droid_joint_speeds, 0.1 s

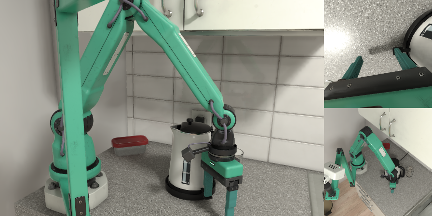R joints 40 24 119 37 -35, 302 -250 41, 0 0 -100, 7 100 0, 84. Camera -100 -727 430, 44 87 -24, 89 -45 1

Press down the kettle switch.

[0.00, -0.09, -0.02, 0.11, 0.00, 0.23]
